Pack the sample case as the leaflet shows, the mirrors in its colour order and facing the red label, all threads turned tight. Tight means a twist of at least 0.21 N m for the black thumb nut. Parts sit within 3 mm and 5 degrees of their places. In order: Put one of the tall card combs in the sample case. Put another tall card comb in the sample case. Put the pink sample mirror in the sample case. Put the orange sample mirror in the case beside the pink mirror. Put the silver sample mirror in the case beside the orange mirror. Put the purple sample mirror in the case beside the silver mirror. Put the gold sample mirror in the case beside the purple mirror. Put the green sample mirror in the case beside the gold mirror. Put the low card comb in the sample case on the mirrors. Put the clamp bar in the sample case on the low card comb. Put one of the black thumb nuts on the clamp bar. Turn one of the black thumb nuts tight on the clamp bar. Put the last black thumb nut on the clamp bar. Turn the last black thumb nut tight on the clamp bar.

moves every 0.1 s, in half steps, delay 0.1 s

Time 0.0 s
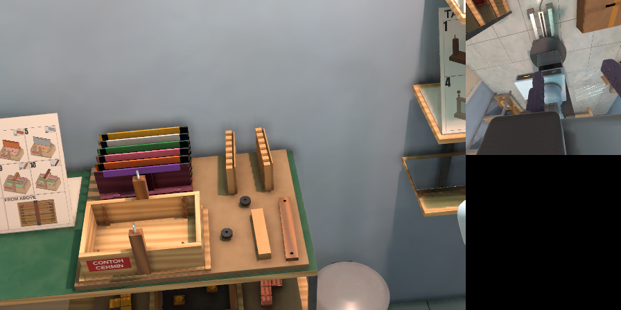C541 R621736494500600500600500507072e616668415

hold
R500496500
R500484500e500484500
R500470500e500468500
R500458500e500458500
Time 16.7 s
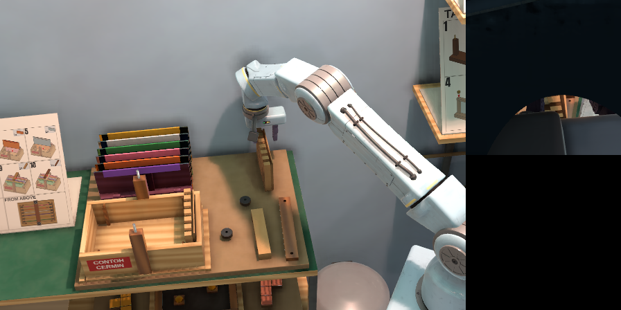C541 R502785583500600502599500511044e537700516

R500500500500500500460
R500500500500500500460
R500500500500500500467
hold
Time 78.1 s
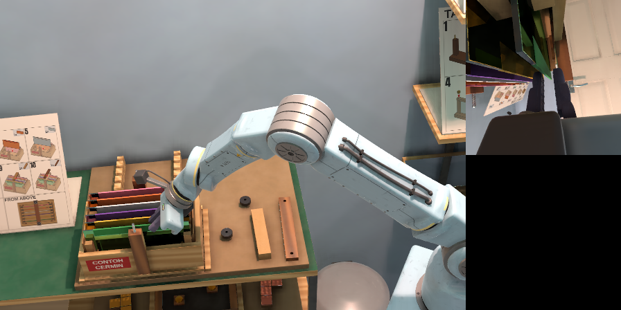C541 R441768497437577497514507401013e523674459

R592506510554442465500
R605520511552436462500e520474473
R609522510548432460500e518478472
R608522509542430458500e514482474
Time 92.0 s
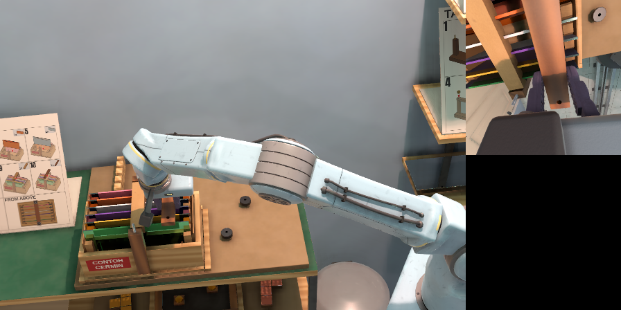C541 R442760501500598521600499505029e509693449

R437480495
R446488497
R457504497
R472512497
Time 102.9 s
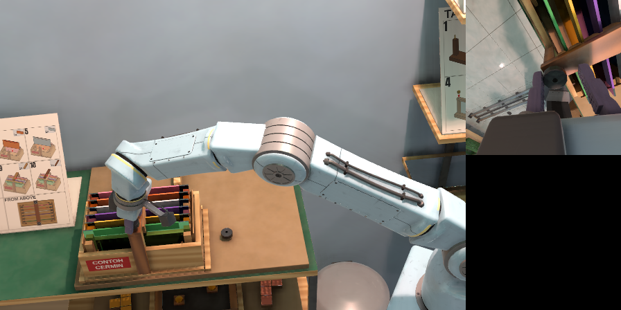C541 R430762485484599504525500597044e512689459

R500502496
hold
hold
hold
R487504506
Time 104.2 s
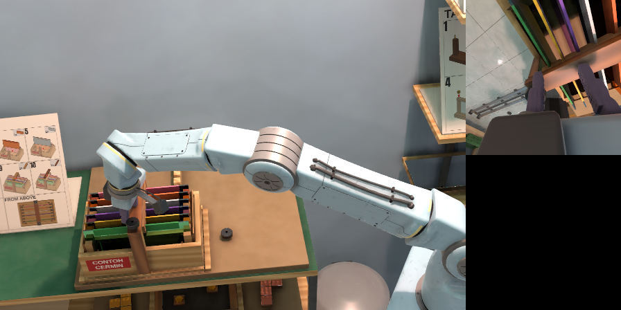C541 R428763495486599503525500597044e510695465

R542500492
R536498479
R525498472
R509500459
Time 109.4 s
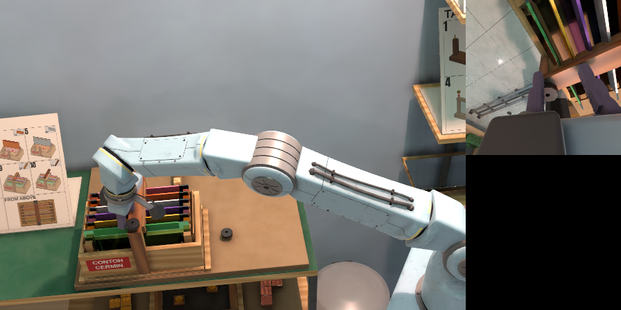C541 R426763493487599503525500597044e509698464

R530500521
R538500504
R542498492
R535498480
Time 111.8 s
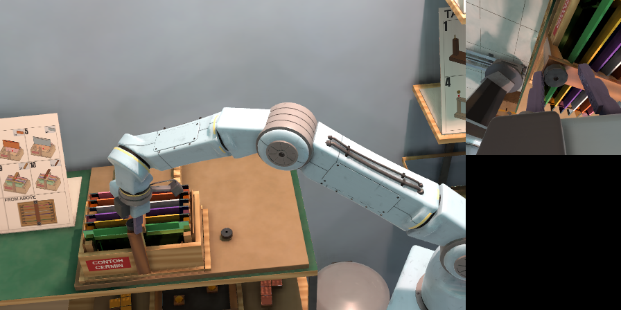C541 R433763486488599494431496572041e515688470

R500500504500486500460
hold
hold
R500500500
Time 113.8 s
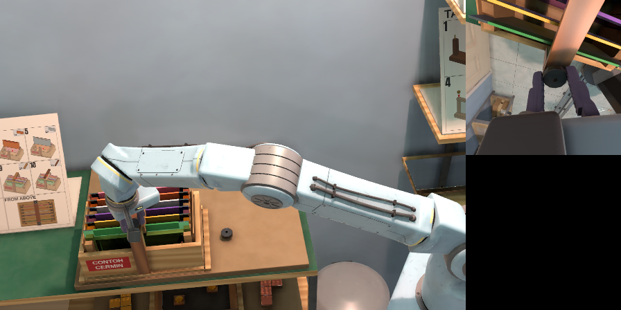C541 R427762487491599511588502548029e507697453

R500500500498512501500
R500500500
hold
R500500500498502501511
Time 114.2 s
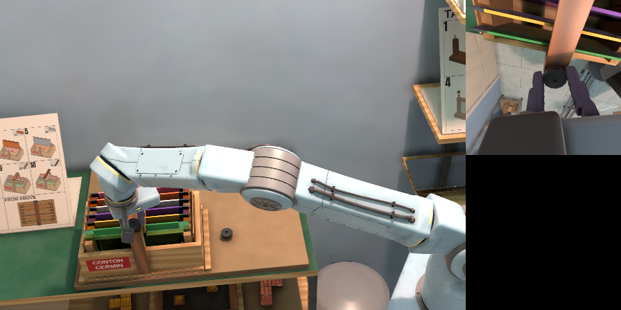C541 R427762488492599512590502544029e507698453

hold
hold
hold
R500496500500500500500
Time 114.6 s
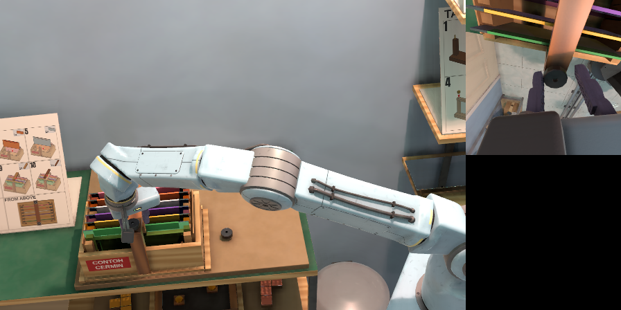C541 R427762488491599511590503543040e507698453

R499478498
R503462501
R527468516503498501500
R556488531506494501503
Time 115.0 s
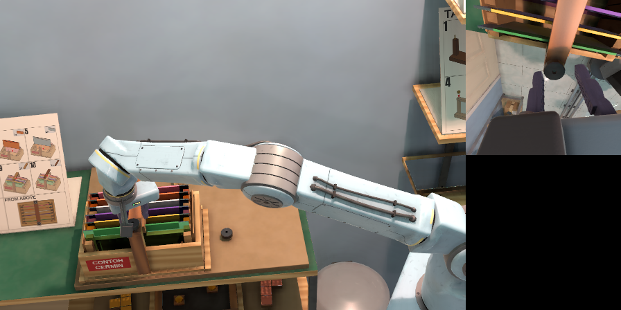C541 R430757489491599512590503544040e509693453

R577508538507492503503
R585524543507494503500
R590532547508494502500
R593534547508494502500
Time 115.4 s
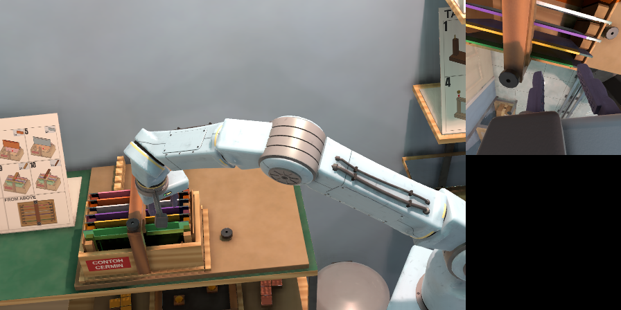C541 R447761498488598516587502549043e518678452

R595532548507494500500
R595534551507494500500e530466517
R587546546506494501500
R578560540506494501500
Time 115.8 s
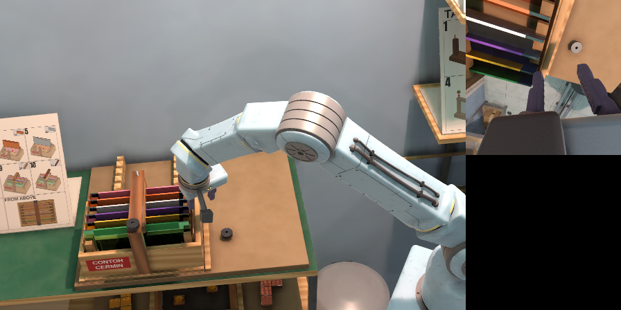C541 R467769508486597521585501553043e525671457

R557578530506496501500
R532594517
R510586505
R504564502
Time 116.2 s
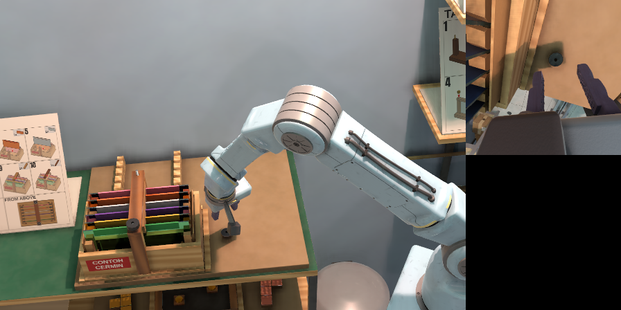C541 R476788513485596522584500555043e522676464

R502536499
R500514500
hold
hold
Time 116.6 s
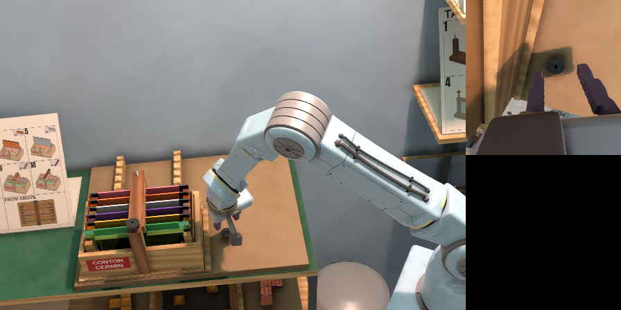C541 R476792513485596523584500555043e520679466

R500506500500506500500
R499514503500512500500
R499530503500512500500
R501542502500512500500
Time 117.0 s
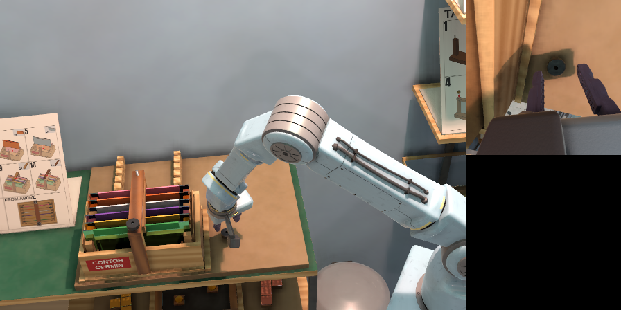C541 R476796513486596523587500549043e518682465

R504542502
R505532504
R505518504500502500500
hold
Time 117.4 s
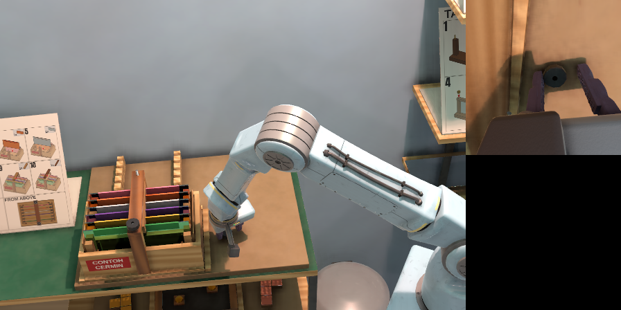C541 R477803514487596524589500546043e515687466

hold
R500498500500500500460
R500500500500500500460
R500500500500500500460
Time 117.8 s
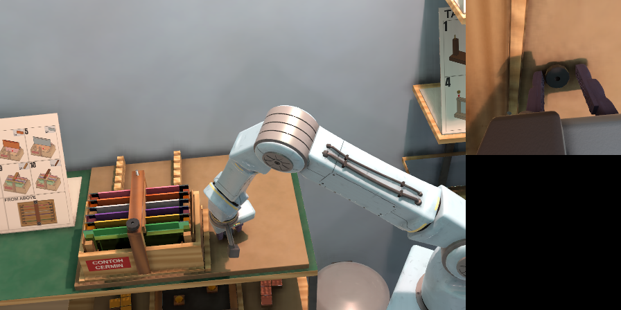C541 R477803514488596524589500546029e515687466

hold
R500500500
hold
hold
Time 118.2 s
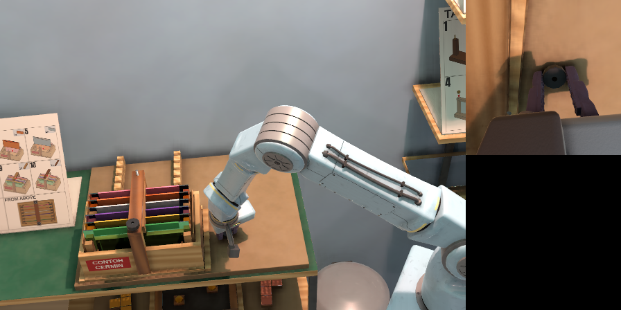C541 R477803514488596524589500546028e515687466

hold
R500480500
R500458500
R500434500
R499420498500498500500
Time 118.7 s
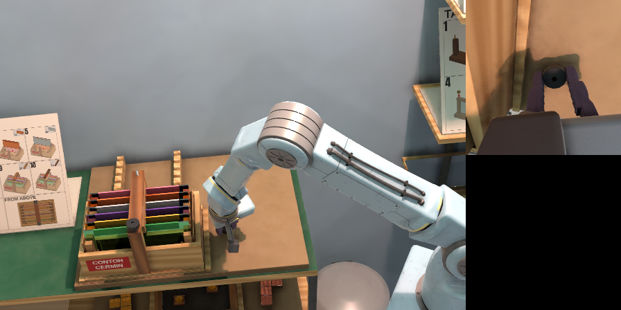C541 R477794514487596524589500546028e518681464

R497408499499488498500
R494406502499480498500
R475410509499474498500
R452420514499472498500
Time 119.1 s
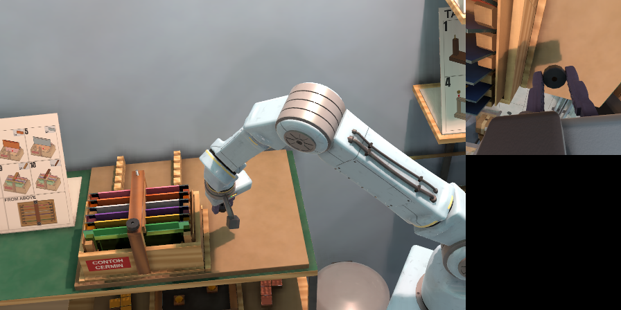C541 R474774514485596522582500557028e526670462

R429442522500472500500
R416460528500472500500
R409470533500474500500
R410472530498476501500
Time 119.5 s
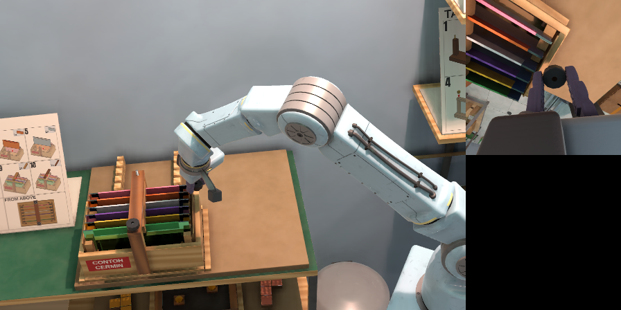C541 R457764520482597518568499573028e524675468

R411472529499476503500
R413474528501476502500
R424480526501480502500
R438484521499484503500
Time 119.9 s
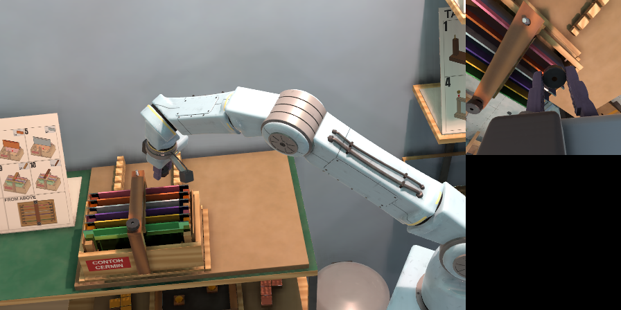C541 R439758526479597515555499584028e517689477

R444484520499486503500
R450484515501488502500
R458490513501490502500
R472492508501492502500
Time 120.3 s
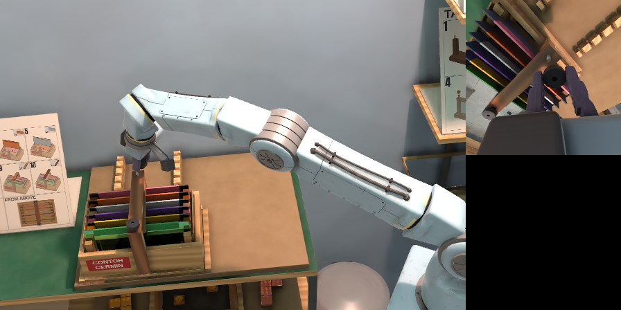C541 R428755529477596513547500588028e512705484

hold
hold
hold
hold
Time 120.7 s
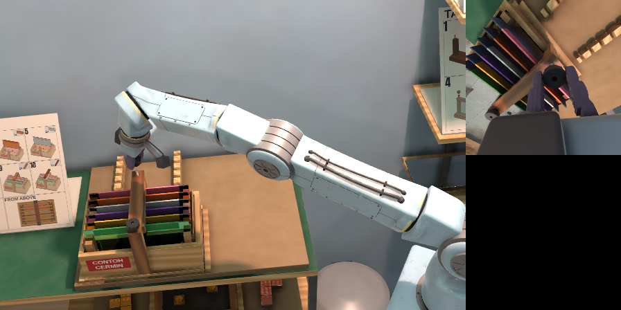C541 R427755530476596513545500589028e511709485

R505510492
R510518486
R505518490
R498514501
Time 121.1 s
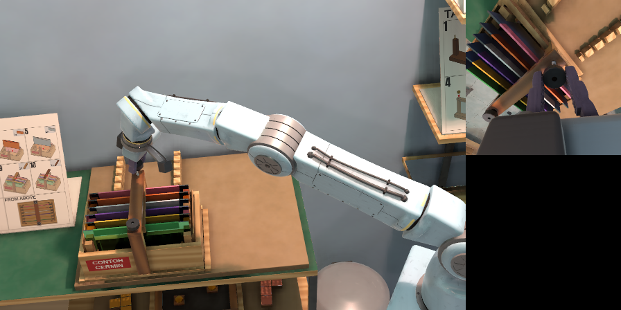C541 R428758528476596513545500589028e512704483

R494510506
R496506505
R496504505
R496504505
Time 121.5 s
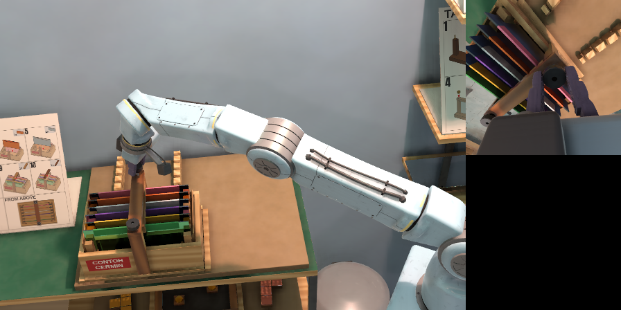C541 R427759529476596513545499589028e511708484

R494506506
R496508505
R498508501
R502506499
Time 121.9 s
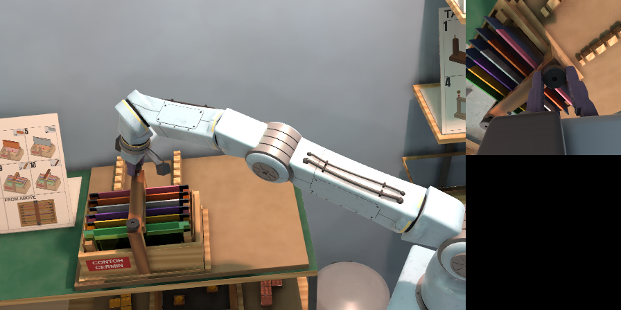C541 R426760530476596513545500589028e510711485

R501508497
R501508497
R500504500
hold
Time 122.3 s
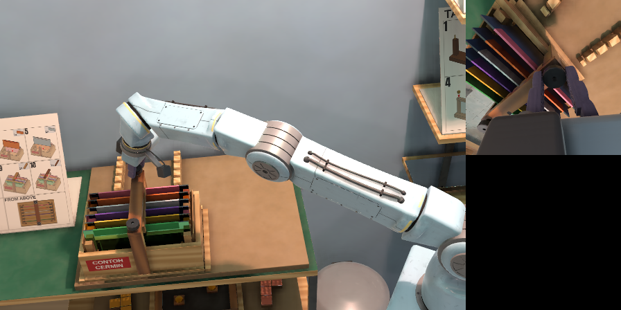C541 R426762530476596513545500589028e510710485

hold
R500502500498500501516
hold
hold
hold
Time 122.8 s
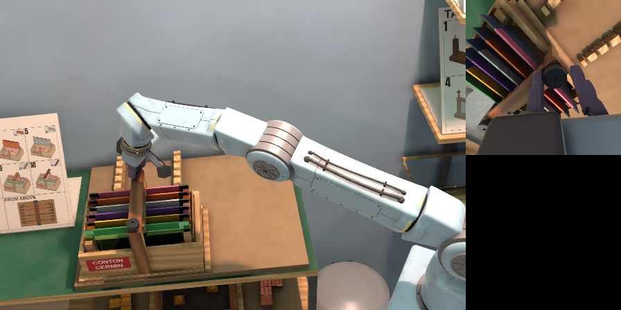C541 R426762530475596512545500589044e510710485

R498500501503500505500
R497500499509500513500
R498500497509500518500
R498498497506500513500
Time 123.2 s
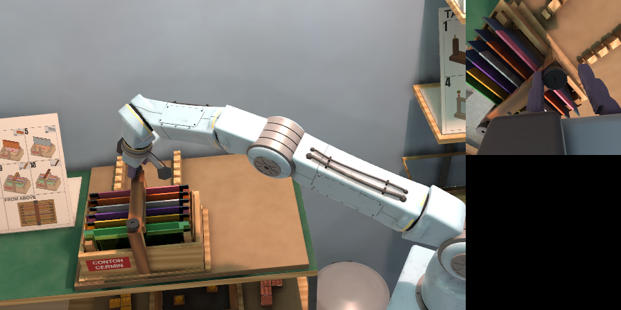C541 R426762530469594516545500589044e513701482

hold
R499500498
hold
R498500501
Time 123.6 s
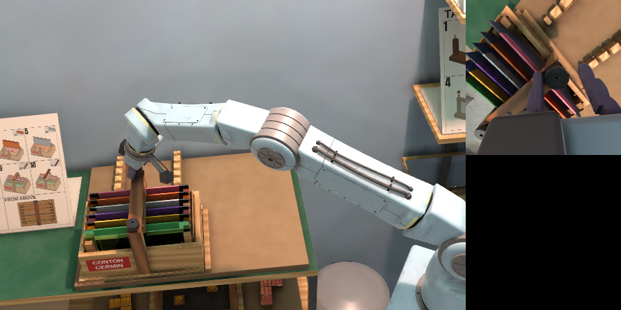C541 R426762529466592517545500589044e513699481

R486502511
R475506521
R479506526
R491502527
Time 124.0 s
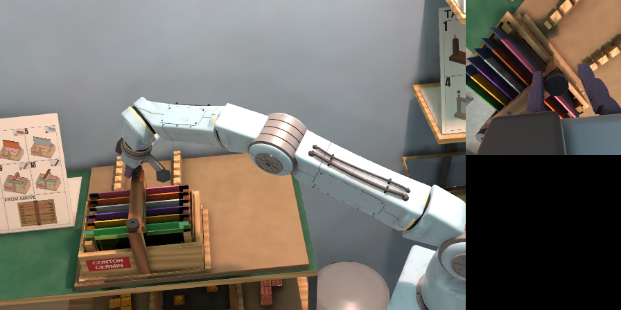C541 R422762533466592517545500589044e511709485

R506500534
R519500540
R531500533
R538500514
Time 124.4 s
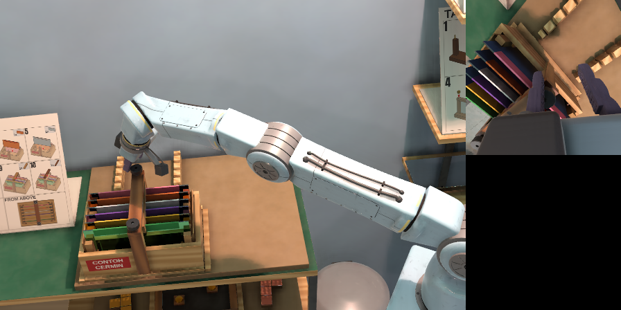C541 R424762539466592517545500589044e512710489

R543500493
R544500479
R534498471
R519500466
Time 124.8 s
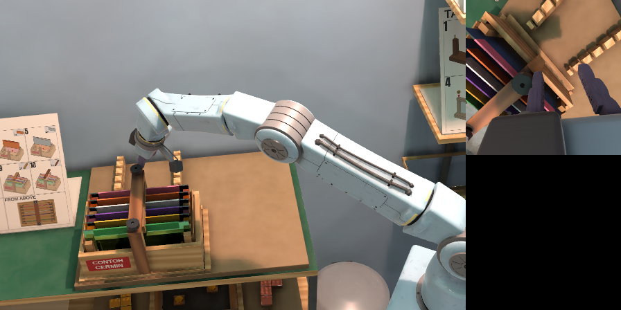C541 R432762538466592517545500589044e517694485

R499500458
R483500456
R473498465
R468498483
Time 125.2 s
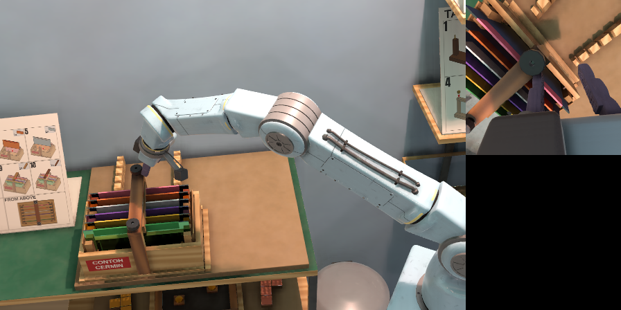C541 R432763529466593517545500589044e516692480

R460498504
R454498520
R455500527
R472502527
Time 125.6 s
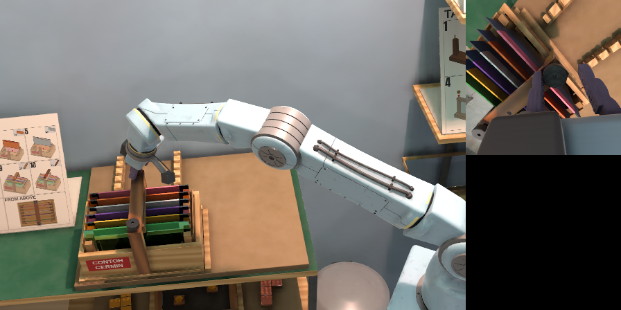C541 R423762531466593517545500589044e511706484

R491500530
R508500535
R521502539
R532502527
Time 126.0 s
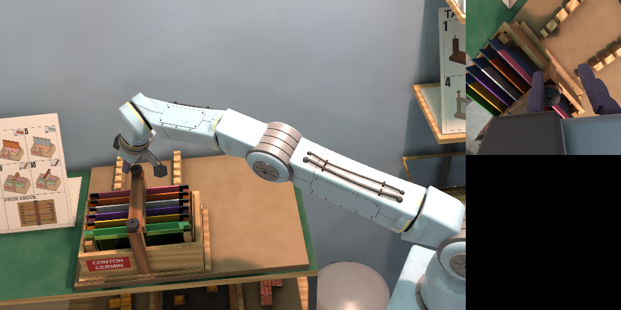C541 R422762537466592517545500589044e512712489

R537500509
R543500489
R542500477
R531498470
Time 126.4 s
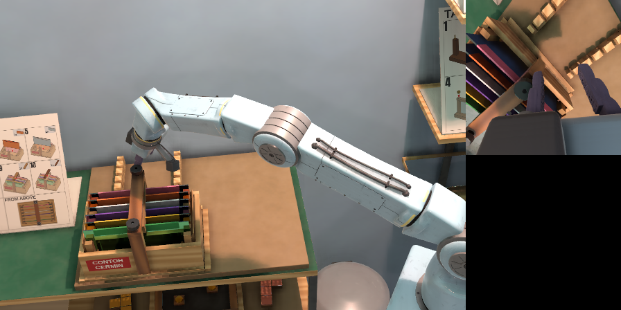C541 R432762538466592517545500589044e516697486

R515500464
R495500456
R479498456
R472498471
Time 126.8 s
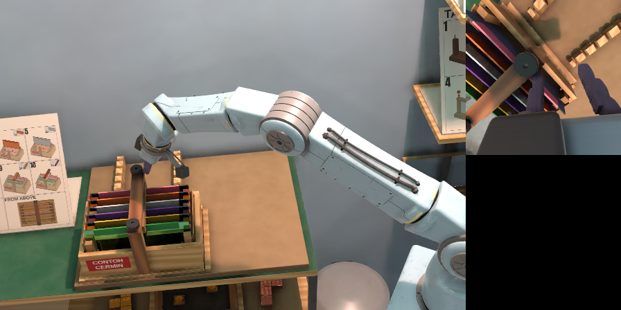C541 R433763530466593517546500589044e517692481

R464498488
R458498508
R453498523
R461500528
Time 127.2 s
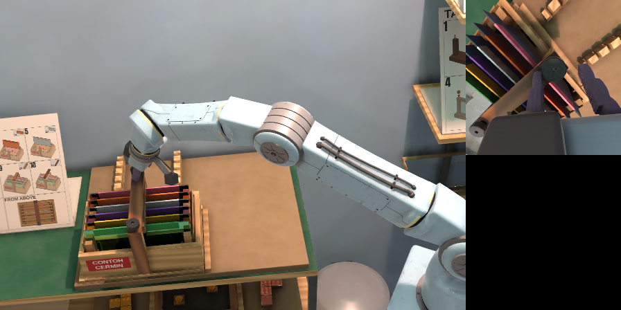C541 R425762530466593517545500589044e512702483

R477500527
R496500531
R511500538
R525502539
